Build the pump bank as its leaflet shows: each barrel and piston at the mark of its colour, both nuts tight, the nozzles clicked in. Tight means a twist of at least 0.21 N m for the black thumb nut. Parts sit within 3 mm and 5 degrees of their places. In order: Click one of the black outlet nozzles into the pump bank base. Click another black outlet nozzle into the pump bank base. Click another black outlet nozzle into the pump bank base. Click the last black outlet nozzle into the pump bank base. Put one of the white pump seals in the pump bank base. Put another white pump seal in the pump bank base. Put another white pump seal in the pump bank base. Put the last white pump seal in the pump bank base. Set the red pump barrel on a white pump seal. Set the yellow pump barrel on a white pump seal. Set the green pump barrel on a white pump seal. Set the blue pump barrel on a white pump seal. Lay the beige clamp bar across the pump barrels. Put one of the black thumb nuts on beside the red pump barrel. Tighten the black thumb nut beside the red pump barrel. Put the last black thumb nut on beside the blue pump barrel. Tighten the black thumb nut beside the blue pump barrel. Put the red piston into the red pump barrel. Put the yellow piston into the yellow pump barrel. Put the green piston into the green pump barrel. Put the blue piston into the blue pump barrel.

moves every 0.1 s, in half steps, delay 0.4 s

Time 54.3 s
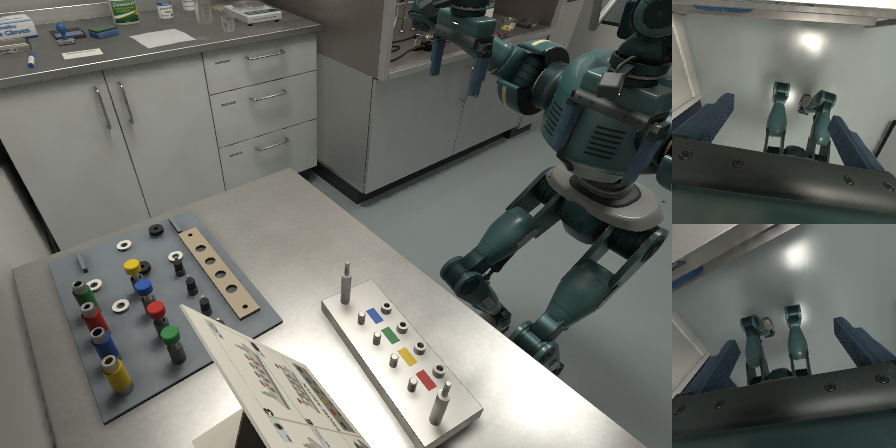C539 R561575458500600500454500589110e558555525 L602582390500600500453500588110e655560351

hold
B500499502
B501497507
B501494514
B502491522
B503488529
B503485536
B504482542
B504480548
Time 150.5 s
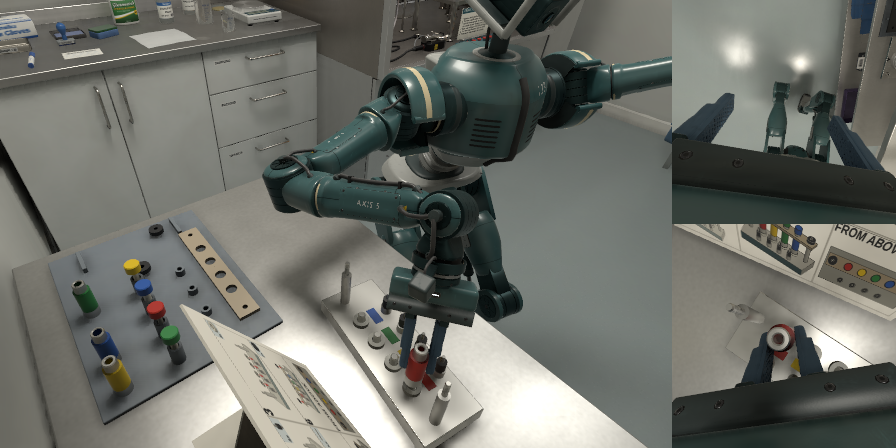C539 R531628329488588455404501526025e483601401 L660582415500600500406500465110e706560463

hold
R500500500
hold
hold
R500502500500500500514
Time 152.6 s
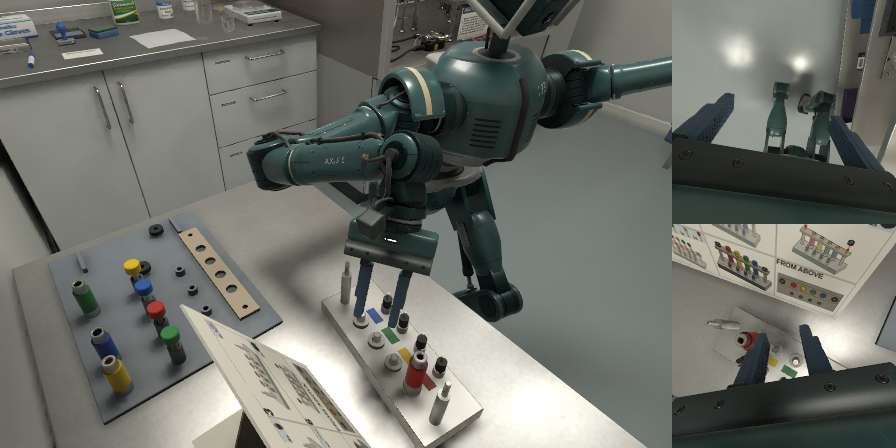C539 R513611338484588455406501535036e475595409 L660582415500600500406500465110e706560463

R401512519502516499500
R399514509502516499500e484486551
R397514501500514500500e491490537
R398514490500514500500e495494522
R401514482500514500500e499500503
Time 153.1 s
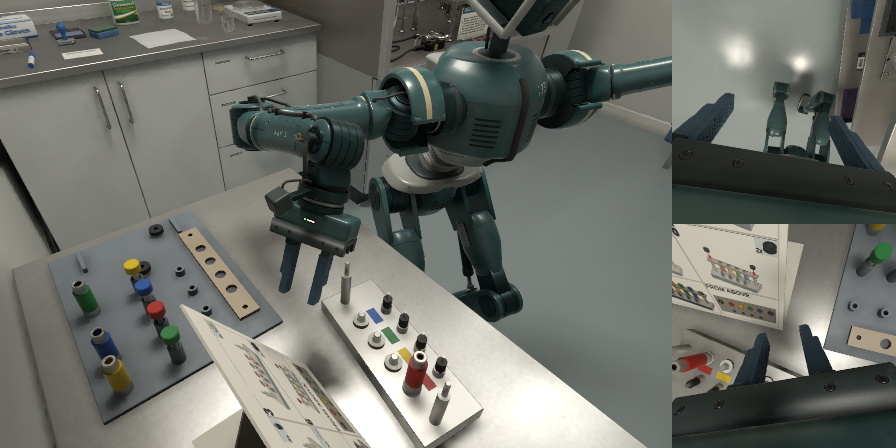C539 R486612347479588458412501547036e463588431 L660582415500600500406500465110e706560463

R403512472500514500500
R404514465499514503500
R406514460499514503500
R407512457498512501500
R412514457500510500500
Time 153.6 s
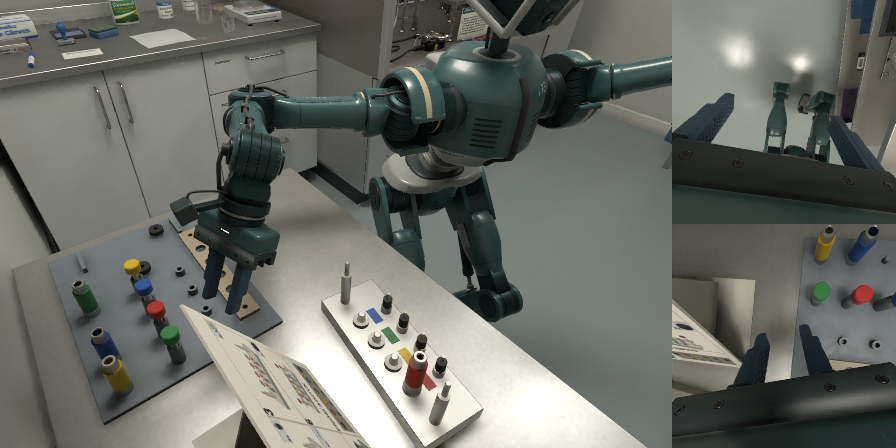C539 R458617345474589462419501558036e461585439 L660582415500600500406500465110e706560463

R414516458500510500500
R431522466498508501500
R453528475499504503500
R474522486
R492510493
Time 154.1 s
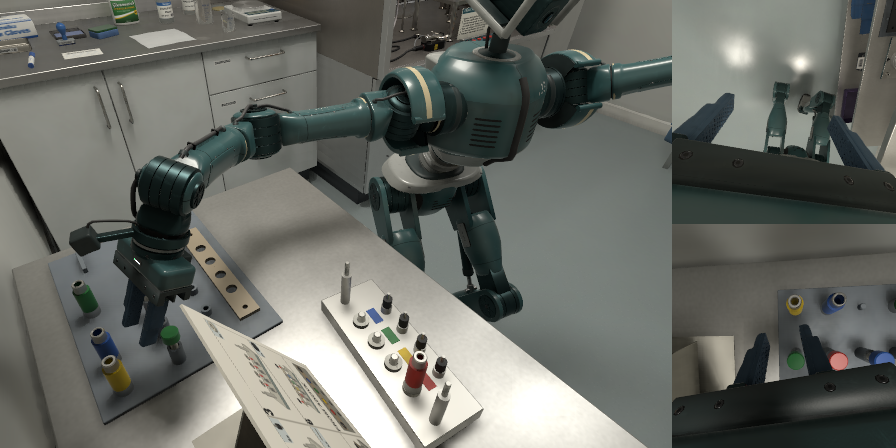C539 R432621334470589466426501567036e465590427 L660582415500600500406500465110e706560463

hold
hold
R500500500
R500504500
R503512503
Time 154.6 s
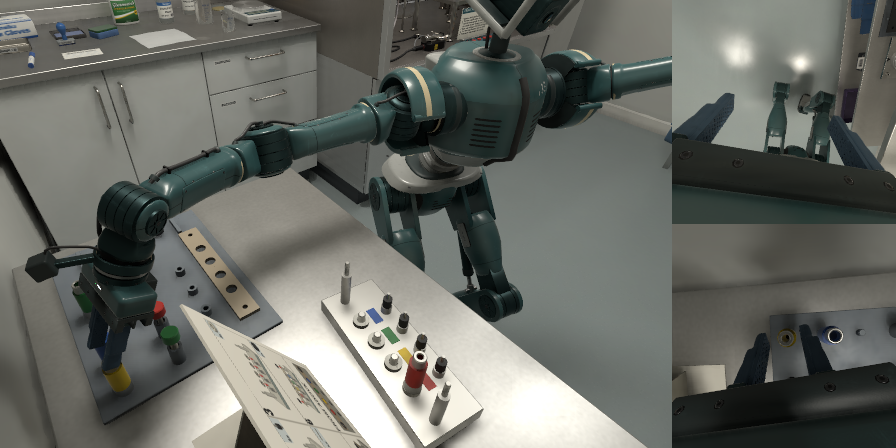C539 R423626330469589466428501569036e470593416 L660582415500600500406500465110e706560463

R503526503
R501540502
R500548500
R500550500
R500542500
R500528500
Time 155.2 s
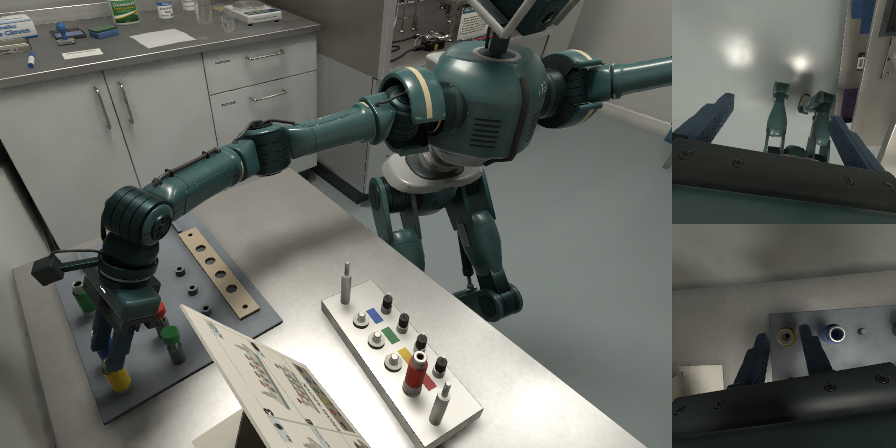C539 R424629331468589466428501569036e469593418 L660582415500600500406500465110e706560463

R500514500
hold
R502502499
hold
hold
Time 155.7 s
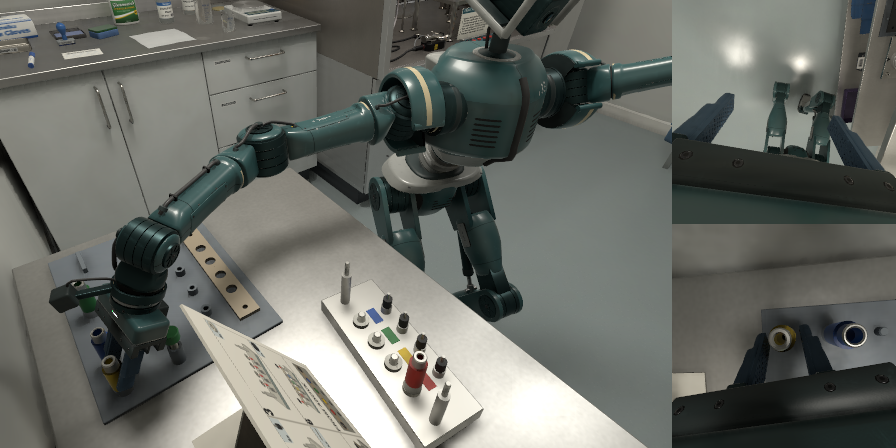C539 R423641331468589466428501570036e468595420 L660582415500600500406500465110e706560463

R500500500500500500464
hold
hold
R500500500
hold
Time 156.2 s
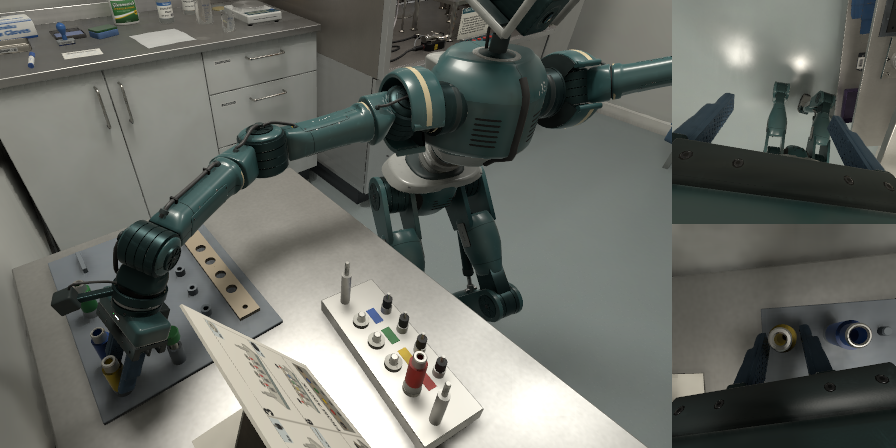C539 R424641330468589466428501570036e468595419 L660582415500600500406500465110e706560463

hold
R500486500
R500464500
R504436500
R512412501500496500500
R521402502500492500500
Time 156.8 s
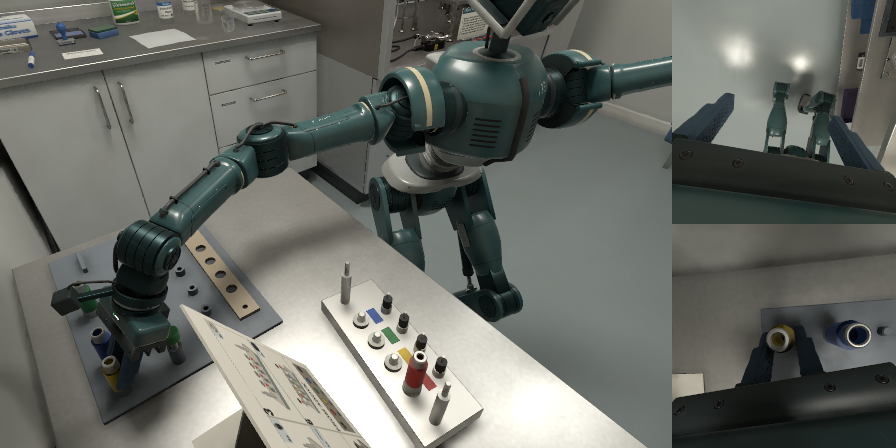C539 R424641330468589466428501570026e468595419 L660582415500600500406500465110e706560463

R534400502500490500500
R550406503500490500500
R564414506500490500500
R578426506500488500500
R588438505500488500500
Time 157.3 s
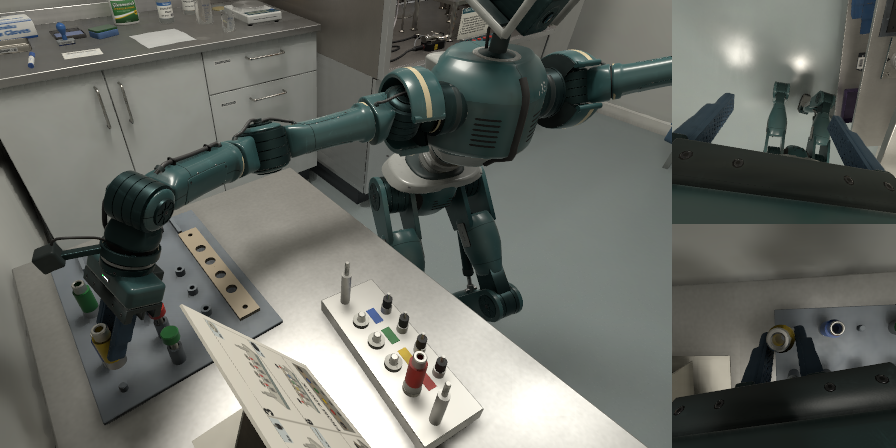C539 R427620331470589465425501566026e469593418 L660582415500600500406500465110e706560463

R596450506500488500500
R603460508500486500500e502496499
R605470509500486500500e504494498
R607476508500486500500e507496492
R610484509500486500500
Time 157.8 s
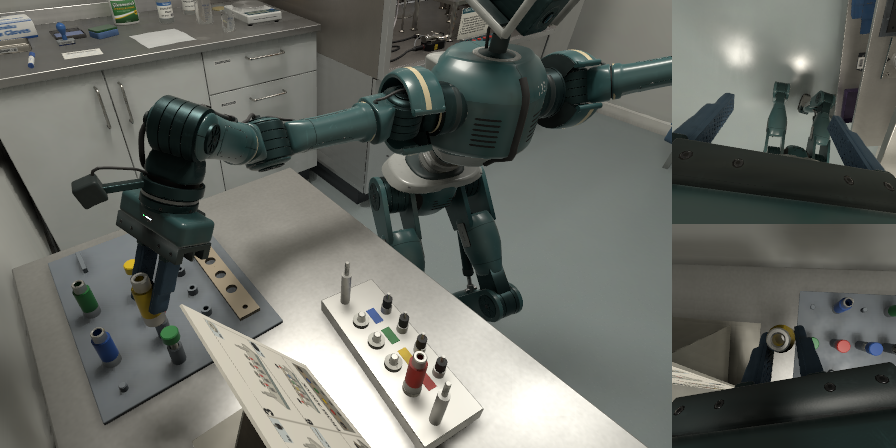C539 R447599332474589462419501558026e469590417 L660582415500600500406500465110e706560463

R612490510502486499500
R612496508501486497500
R612502508501488497500
R611510511502488499500
R610518509500486500500
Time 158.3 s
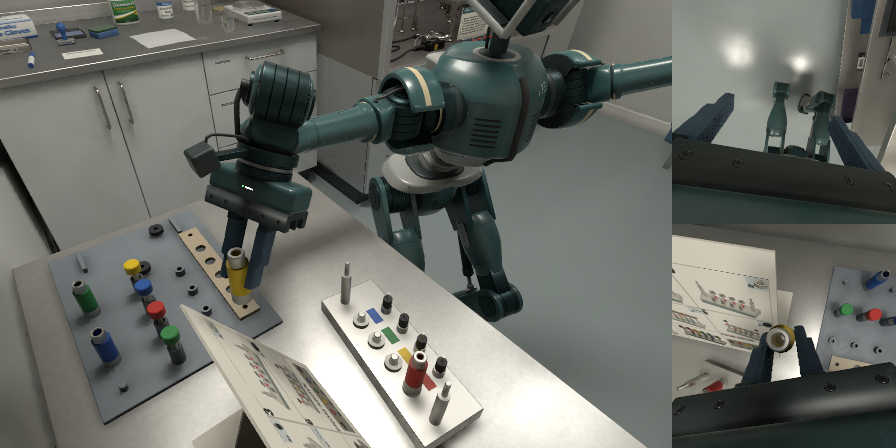C539 R476591335478588458412500547026e470590415 L660582415500600500406500465110e706560463

R605532509500486500500
R598546507502488499500
R583562508499490498500e506512493
R567580507499490498500
R545592508502490499500
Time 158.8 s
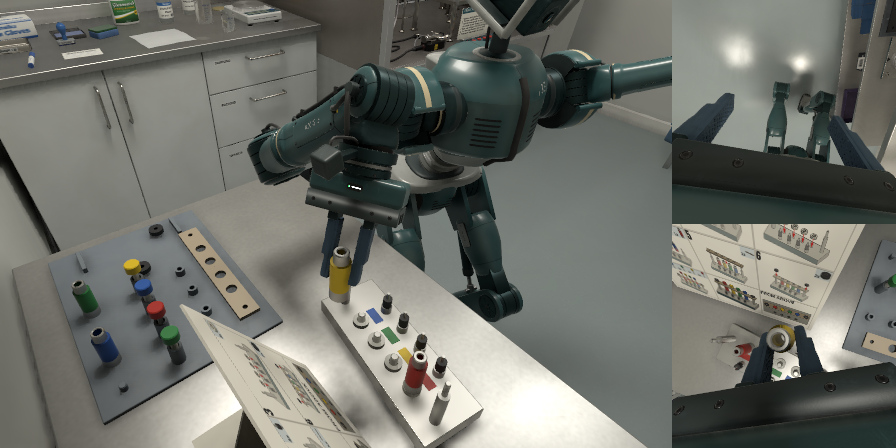C539 R506593337483588456407500536026e476591408 L660582415500600500406500465110e706560463

R528596503502492499500
R512586503
R503566503500498500500
R501540502
R500516500
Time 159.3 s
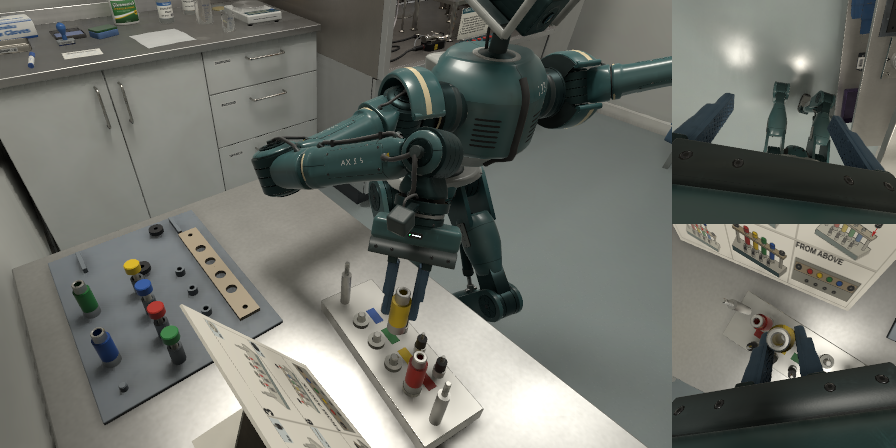C539 R525614339488589455404500527026e478596406 L660582415500600500406500465110e706560463

hold
R498498501
hold
R500502500
R500508500
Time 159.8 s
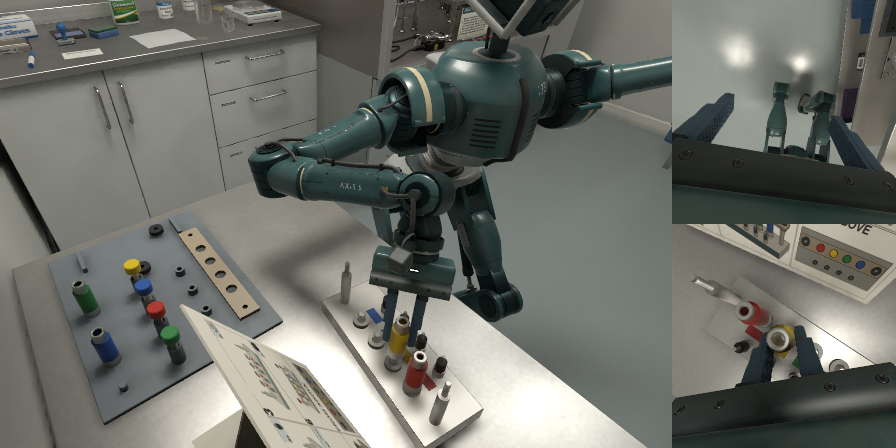C539 R526627339488589455403501526026e475599409 L660582415500600500406500465110e706560463

R500514500
R500514500
R500516500
R500518500
R500514500
R500506500
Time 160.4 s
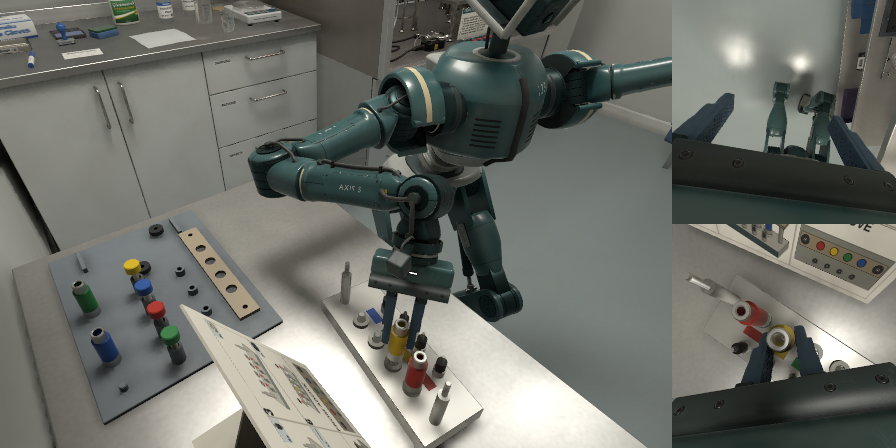C539 R526629339488589455403501526026e475599410 L660582415500600500406500465110e706560463

hold
hold
R500500500500500500514
R500500500500500500510
hold
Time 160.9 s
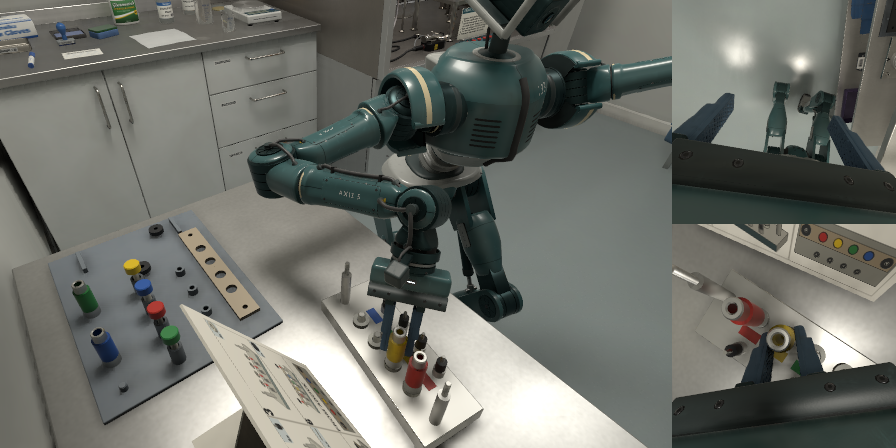C539 R526633339488589455403501526026e474600410 L660582415500600500406500465110e706560463

hold
R500496500
R500476500
R498454501
R493434503500502500500
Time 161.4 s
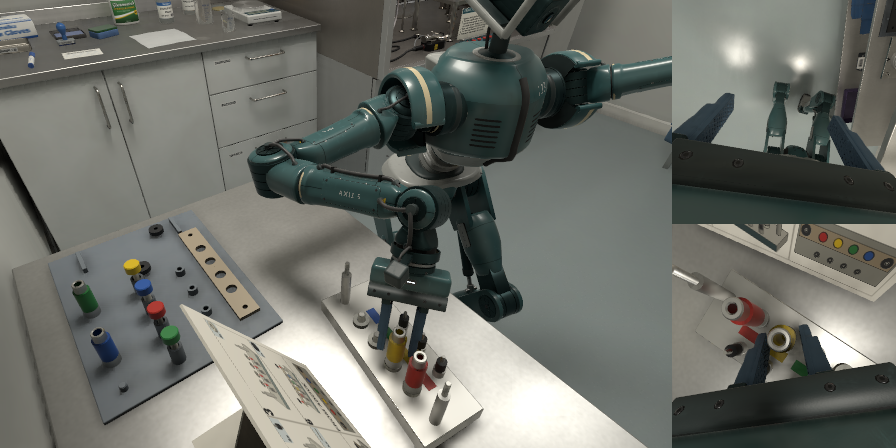C539 R526633339488589455403501526036e474600410 L660582415500600500406500465110e706560463

R482426504
R458440509500504500500
R432462514500508500500
R412484519500510500500
R399498520500512500500
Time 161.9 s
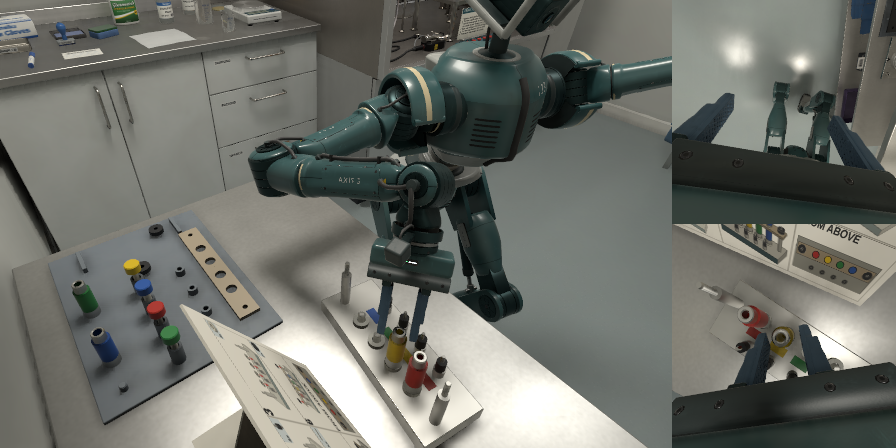C539 R524621339488588455404501527036e475598409 L660582415500600500406500465110e706560463

R396506522500512500500
R396508522500512500500
R396508524500512500500
R396508524500512500500e483472567
R396508522500514500500e487482559
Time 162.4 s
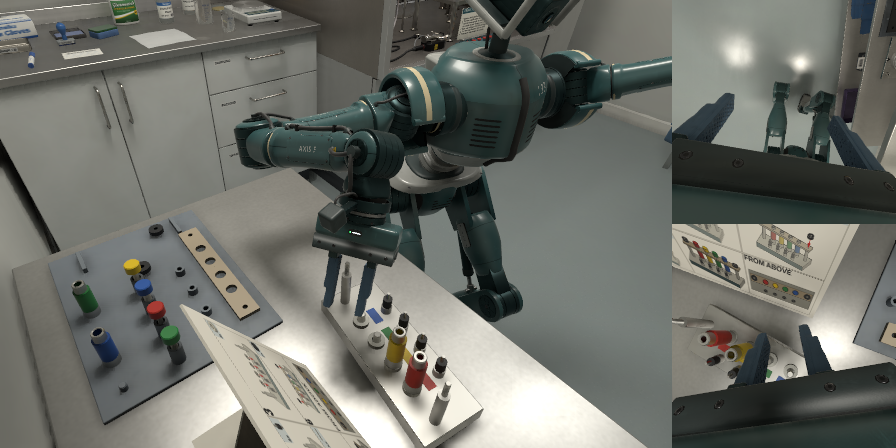C539 R502615344485588456406501535036e467592422 L660582415500600500406500465110e706560463

R397508521500514500500e491484553
R396508524502512499500e495480546
R396508522503512501500e497484541
R396508522500514500500e498492529
R396508522500514500500e499492527
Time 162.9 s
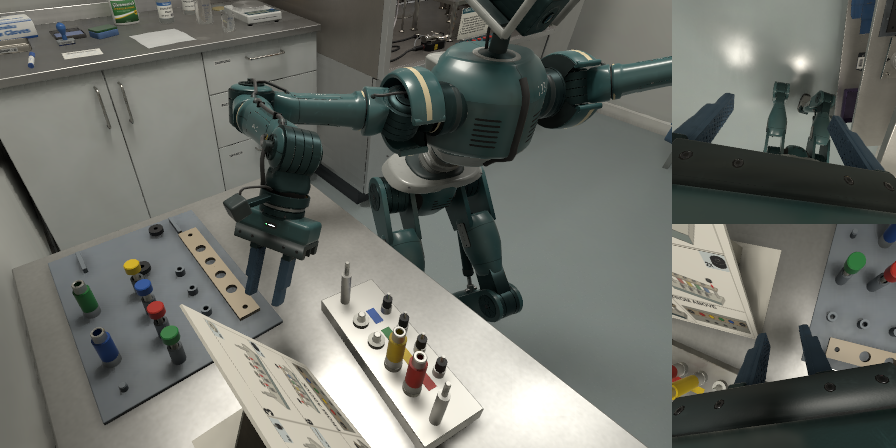C539 R473617350480588458411501546036e460584442 L660582415500600500406500465110e706560463

R396506524500514500500e499494518
R396508522501514502500
R396508522500512500500
R396508522500512500500
R397506521498512501500
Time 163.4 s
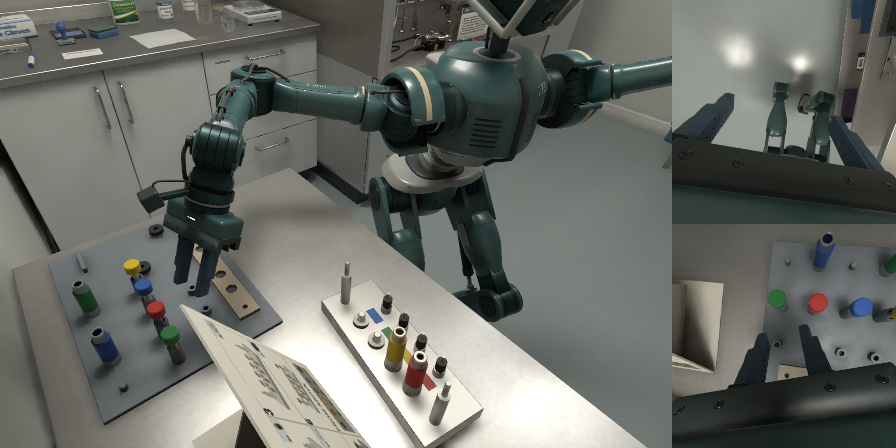C539 R444620356475589462418501557036e460580452 L660582415500600500406500465110e706560463

R397508521501512502500
R399508520501510502500
R409510518500508500500
R433518513498506501500
R461526507
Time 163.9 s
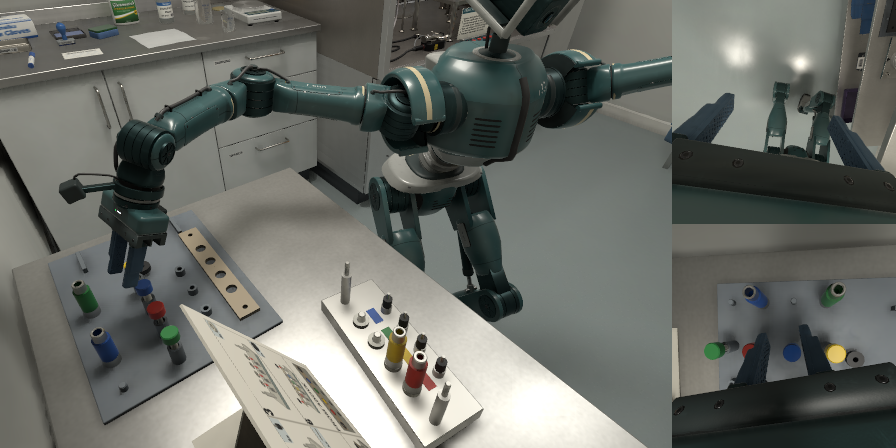C539 R415622363471589465425502566036e459580452 L660582415500600500406500465110e706560463

R481518502
R496506500501500502500
hold
hold
R498508496
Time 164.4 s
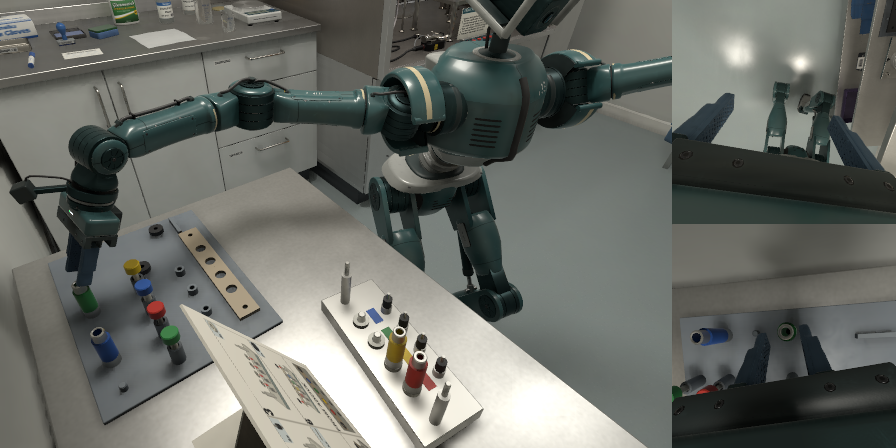C539 R396627367469589466428502570036e460584445 L660582415500600500406500465110e706560463

R495518494
R497530495
R500540500
R501546502
R500544500
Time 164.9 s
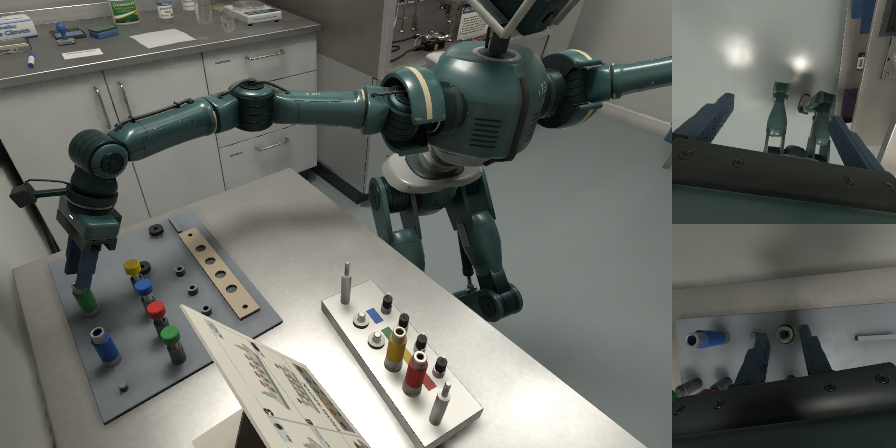C539 R396628366469589467428501570036e460584444 L660582415500600500406500465110e706560463

R500532500
R500520500
hold
hold
R500500500
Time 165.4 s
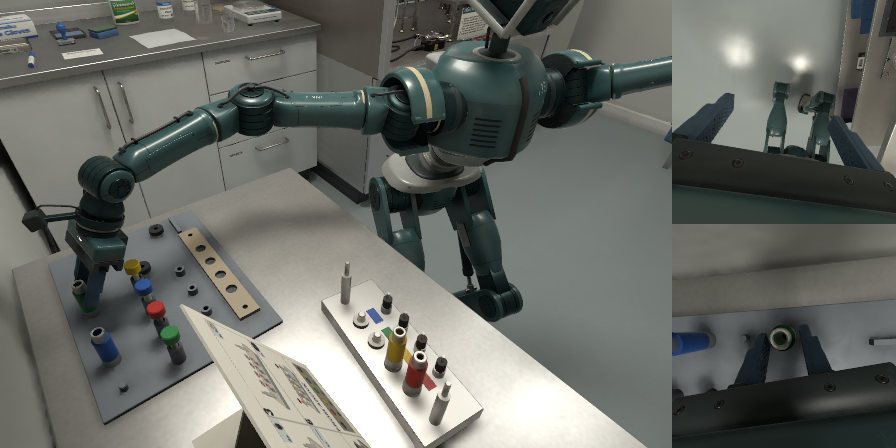C539 R395639366468589467428501570036e460586443 L660582415500600500406500465110e706560463

hold
R500500500500500500465
hold
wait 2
R500496500
R502476499
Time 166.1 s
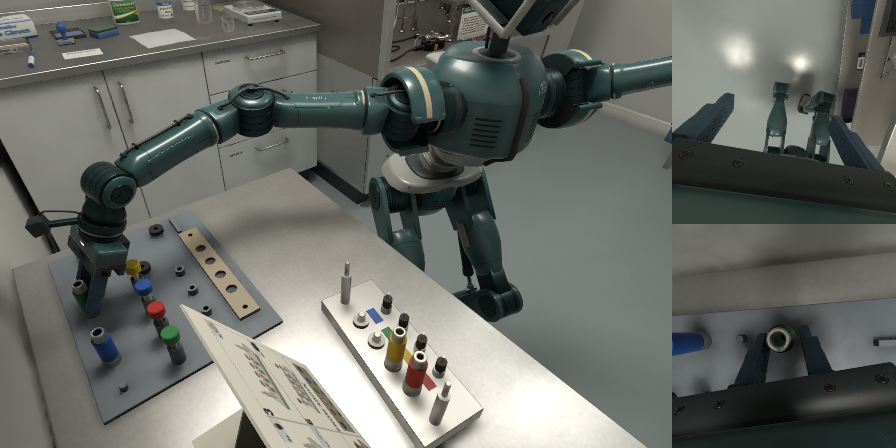C539 R396641366468589467428501570035e460586443 L660582415500600500406500465110e706560463

R506450499
R522430496500496500500
R541422494500492500500
R566430491500492500500
R588444490500490500500
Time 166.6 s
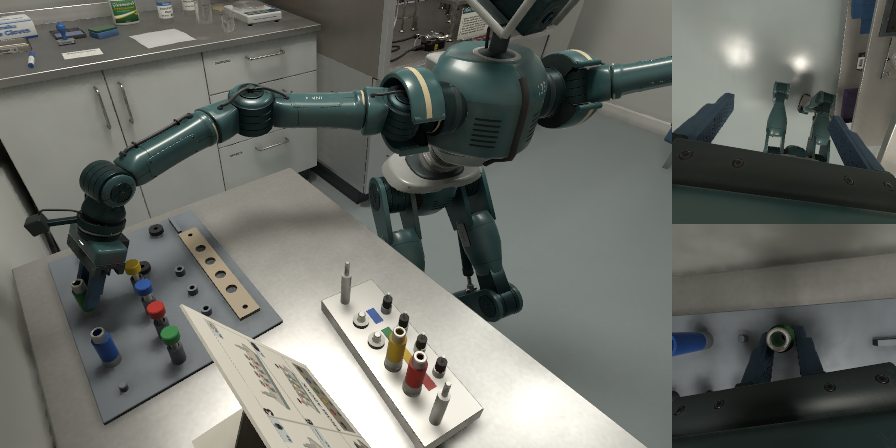C539 R396639366469589467428501570026e460586443 L660582415500600500406500465110e706560463

R600460487500488500500
R603472485499488498500e500494529
R608482485499488498500
R610488485500486500500
R610492485500486500500
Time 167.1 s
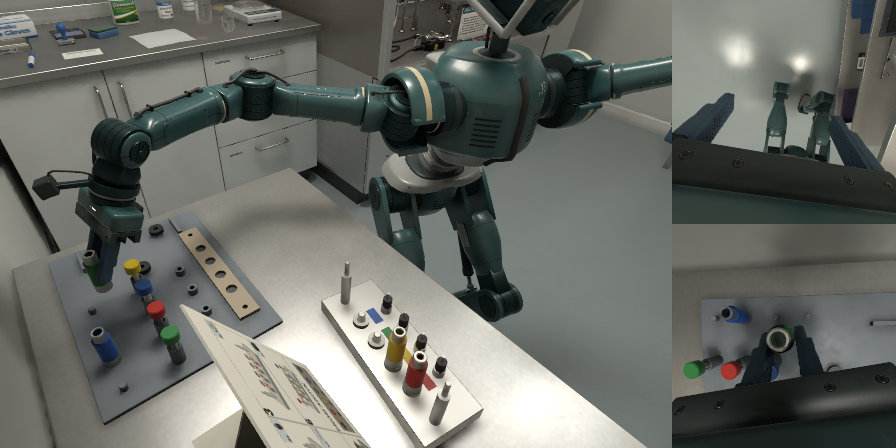C539 R410621364471589465424501565026e460580451 L660582415500600500406500465110e706560463

R610496485501486497500
R610500486501486497500
R611502484499486498500
R610502485500486500500
R608502485500486500500
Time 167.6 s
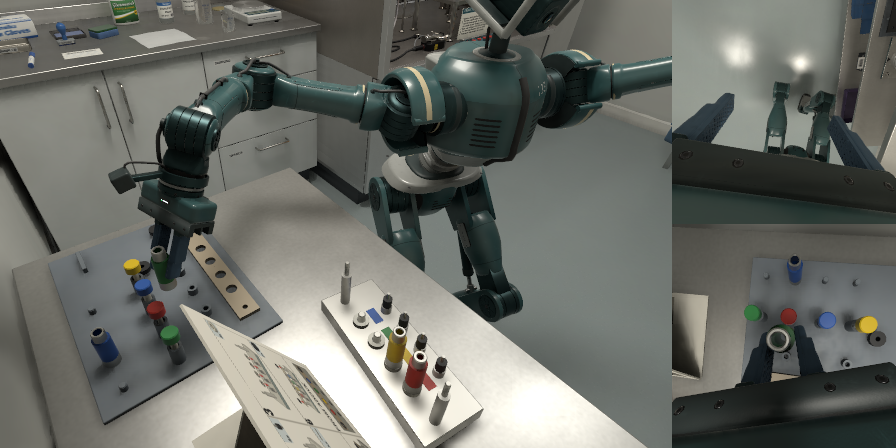C539 R439615360474588461417500556026e460578456 L660582415500600500406500465110e706560463

R608502485499486498500e501518460
R610502485499486498500e503522450
R610502485500486500500e506522442
R608502485500486500500e511528433
R608508485500488500500
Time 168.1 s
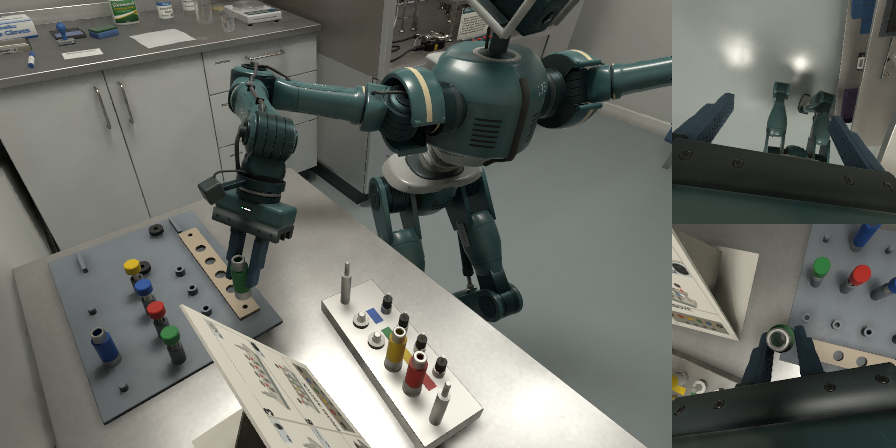C539 R470615356480589458410500544026e460579451 L660582415500600500406500465110e706560463

R606514486500488500500
R598526488500490500500
R585534489499492498500
R558542493499494498500
R531542496500496500500
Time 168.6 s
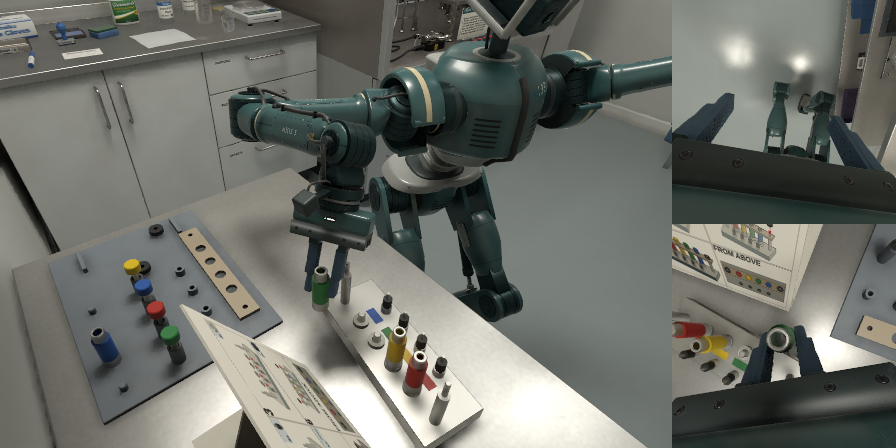C539 R500617352485589456405501533026e462587433 L660582415500600500406500465110e706560463

R513526500500498500500
hold
hold
hold
R499506498
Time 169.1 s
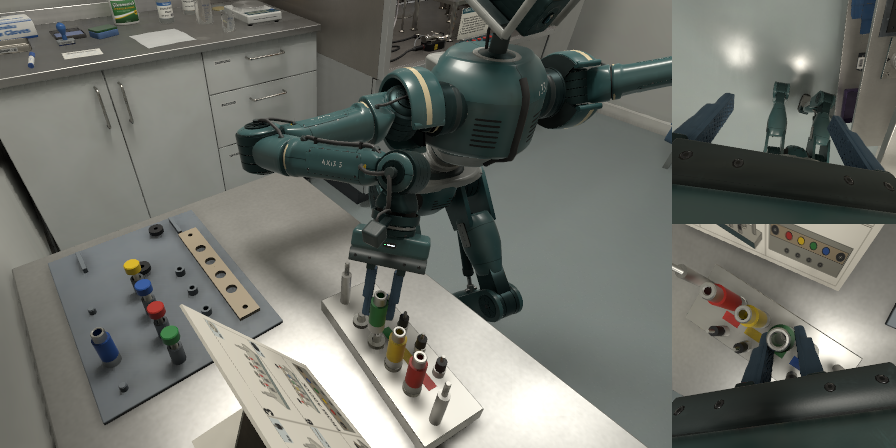C539 R519626349488589455404501526026e468594420 L660582415500600500406500465110e706560463

R499512498
R500514500
R500514500
R500516500
R500518500
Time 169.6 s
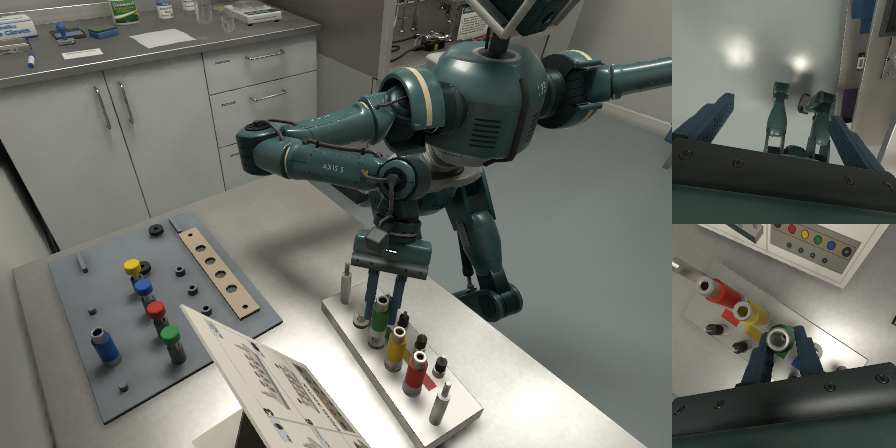C539 R520629349489589455403501526026e468594420 L660582415500600500406500465110e706560463

R501510502
hold
hold
R500500500500500500514
R500500500500500500510
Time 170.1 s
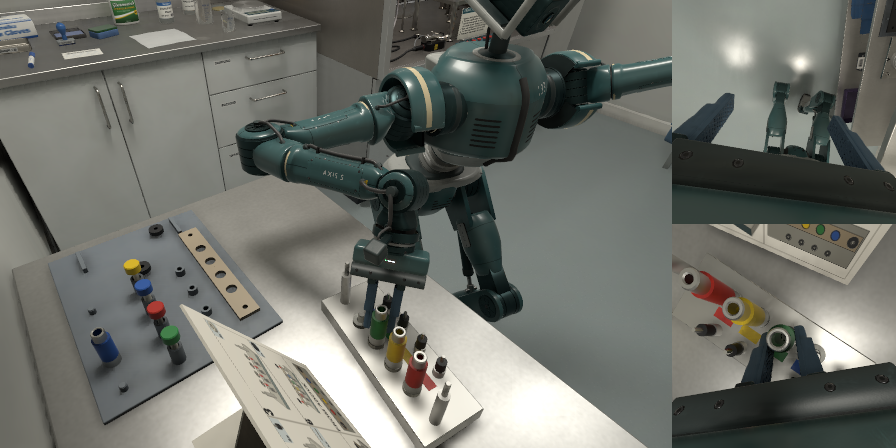C539 R520633349489589455403501526026e468594421 L660582415500600500406500465110e706560463

hold
hold
R500496500
R500478500
R499454498
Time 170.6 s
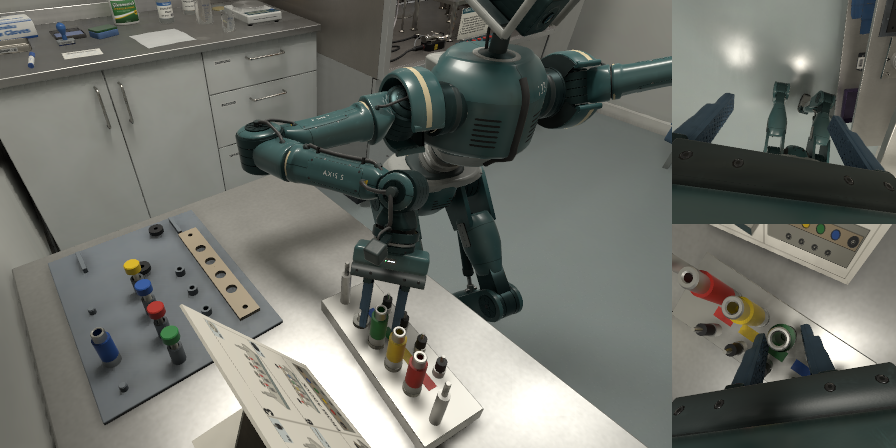C539 R520633349489589455403501526036e467594421 L660582415500600500406500465110e706560463

R493436499500502500500
R484428499500504500500
R459440497500506500500
R434460495500508500500
R413482494500512500500
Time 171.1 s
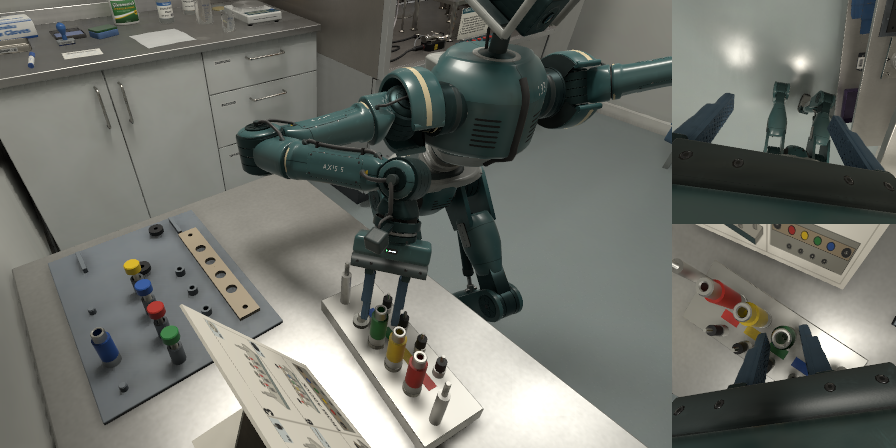C539 R520626349489589455403501526036e468594420 L660582415500600500406500465110e706560463

R402500493500514500500
R396508493501514502500
R394508494501514502500
R396508493500516500500e488484541
R395508491500516500500e492492530
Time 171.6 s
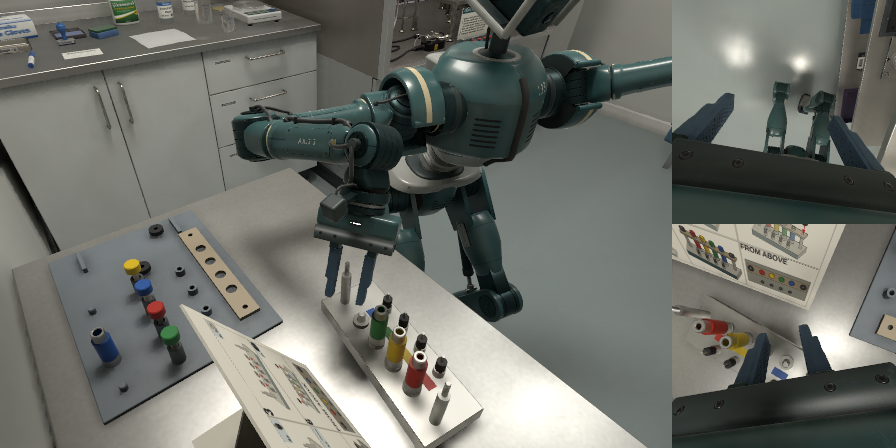C539 R503615348485589456406501534036e465590425 L660582415500600500406500465110e706560463

R395508491500516500500
R396508493500518500500
R396508493500516500500
R396508493499516503500
R396508493499516503500
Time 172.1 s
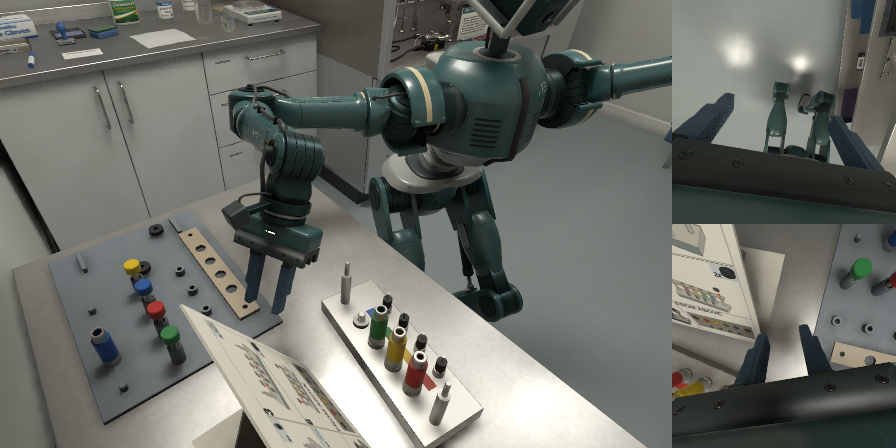C539 R473617346479589459412501547036e461585438 L660582415500600500406500465110e706560463

R396508493500516500500
R395508491500514500500
R396508491498514501500
R401508491499512503500
R408510492499510503500
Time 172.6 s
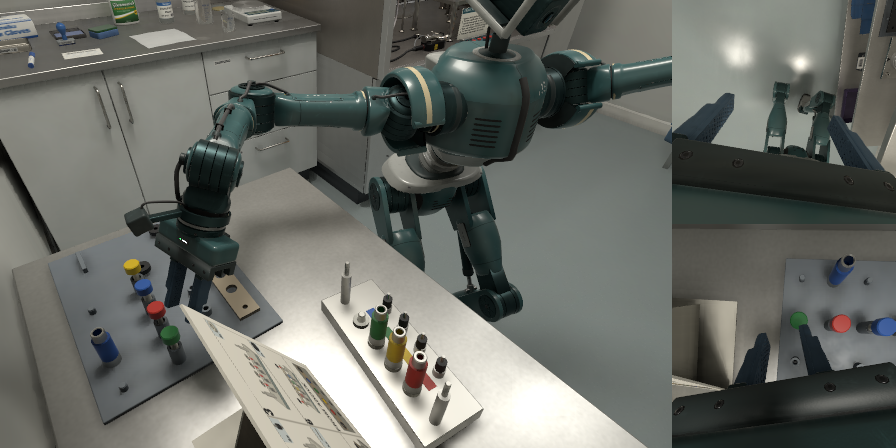C539 R444620344473589463420501560036e461584439 L660582415500600500406500465110e706560463

R434520495500506500500
R461526496500504500500
R483516497
R497506497
hold
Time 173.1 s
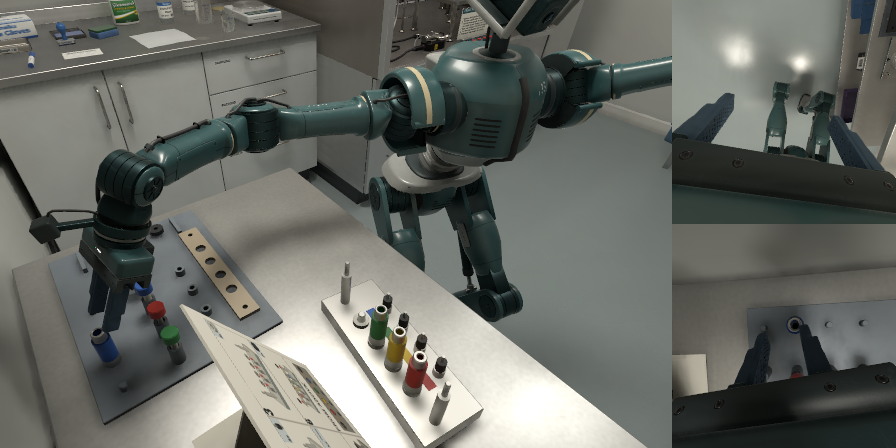C539 R417623342469589466428501569036e463588430 L660582415500600500406500465110e706560463

hold
hold
R503508501
R504518505
R503532503
R503546501
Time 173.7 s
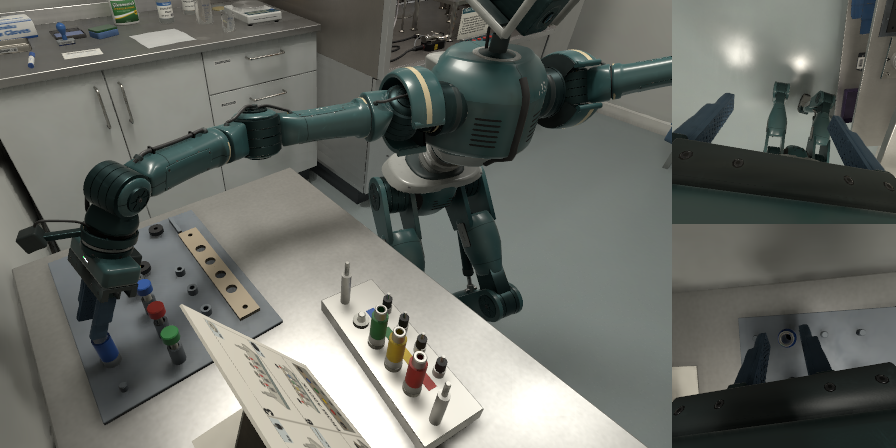C539 R414626342469589467428501570036e465590427 L660582415500600500406500465110e706560463

R500552500
R500550500
R500536500
R500520500
R500508500
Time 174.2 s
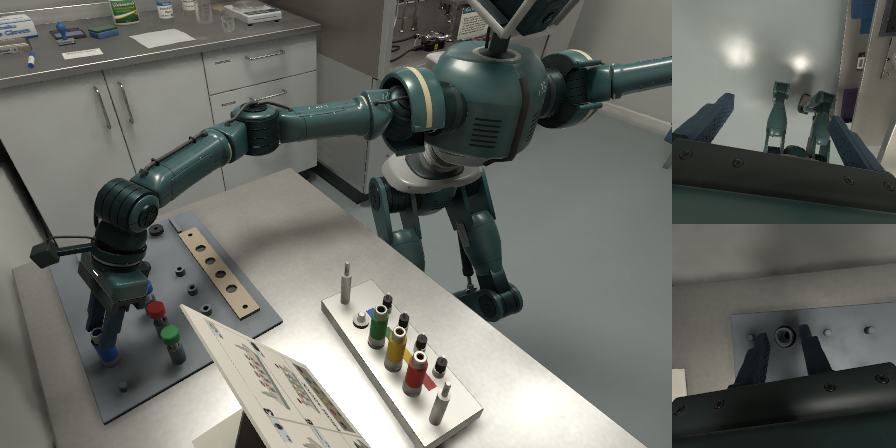C539 R414635342469589467428501570036e464589429 L660582415500600500406500465110e706560463

hold
hold
hold
R500500500500500500465
hold
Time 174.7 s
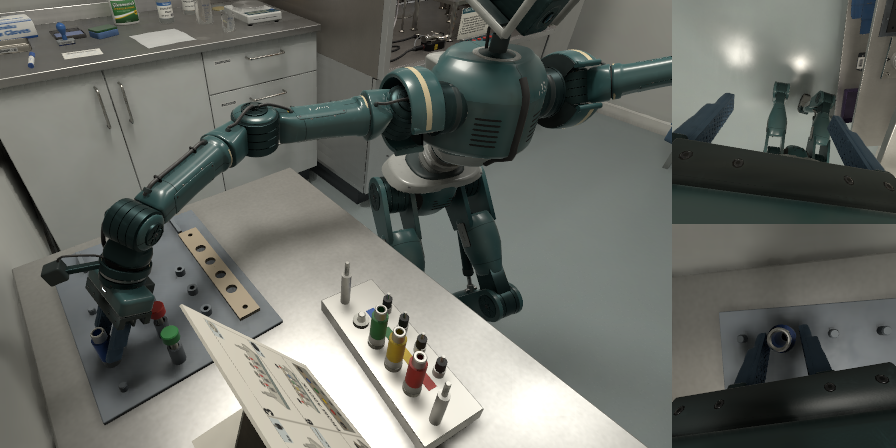C539 R414641342469589467428501570036e464589429 L660582415500600500406500465110e706560463

hold
hold
hold
hold
R500488500
R503464501
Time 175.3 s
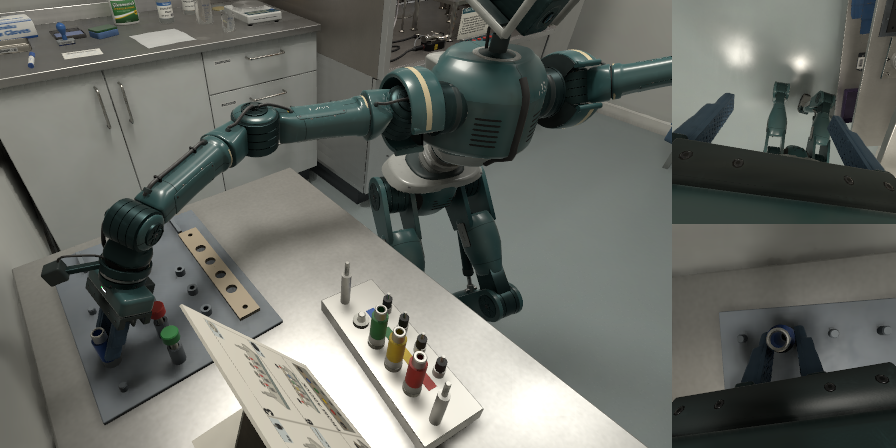C539 R414641342469589466428501570026e464589429 L660582415500600500406500465110e706560463

R512440501500494500500
R528424504500486500500
R552422507500480500500
R576434511500476500500e489480547
R593454514500472500500
R601470517500470500500
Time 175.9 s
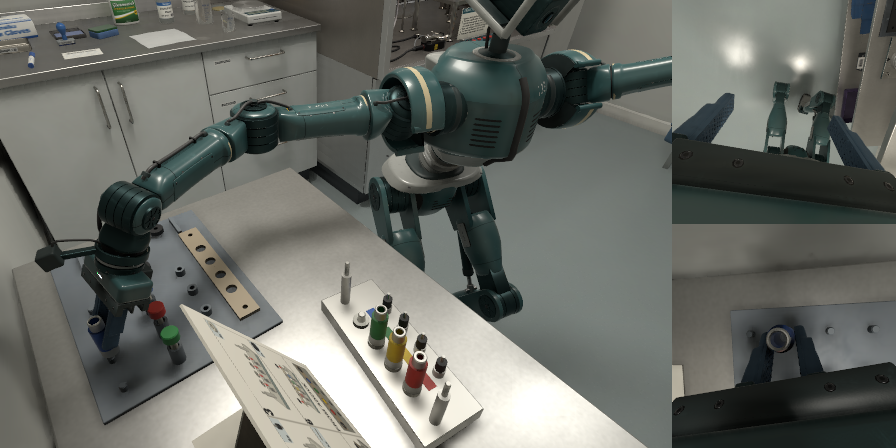C539 R416632343470589466426501567026e463588430 L660582415500600500406500465110e706560463

R607482517499468498500
R610490518499466498500
R610498518501466497500
R610502519501466497500
R610504519500466500500
